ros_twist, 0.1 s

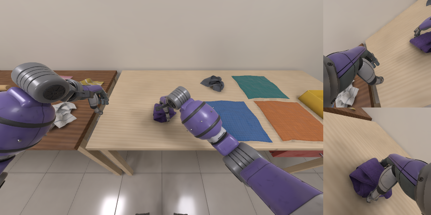R 567 -17 817, 0 0 -100, 95 30 0, 96, tips 15 -12 123, 21 106 124, 4 106 125, -13 106 122. L 480 250 953, 1 -1 -100, -100 0 -1, 40, tips 15 -19 124, 21 -74 126, 4 -74 126, -13 -75 122. Base. Head 0 48. Camera 172 0 1290, 67 0 -74, 0 -100 0

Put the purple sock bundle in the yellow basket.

right_twist: {linear: {x: 0.000, y: -0.001, z: -0.005}, angular: {x: 0.00, y: 0.00, z: 0.00}}
right_gripper: {position: 0.096}
right_thumb: {thumb_x: 0.000, thumb_y: 0.000, thumb_z: 0.000}
right_index: {index_x: 0.000, index_y: -0.009, index_z: -0.004}
right_middle: {middle_x: 0.000, middle_y: 0.000, middle_z: 0.000}
right_ring: {ring_x: 0.000, ring_y: 0.000, ring_z: 0.000}
left_twist: {linear: {x: 0.000, y: 0.000, z: 0.000}, angular: {x: 0.00, y: 0.00, z: 0.00}}
left_gripper: {position: 0.040}
left_thumb: {thumb_x: 0.000, thumb_y: 0.000, thumb_z: 0.000}
left_index: {index_x: 0.000, index_y: 0.000, index_z: 0.000}
left_middle: {middle_x: 0.000, middle_y: 0.000, middle_z: 0.000}
left_ring: {ring_x: 0.000, ring_y: 0.000, ring_z: 0.000}
cmd_vel: {linear: {x: 0.000, y: 0.000}, angular: {z: 0.00}}
head: {pan: 0.00, tilt: 0.00}
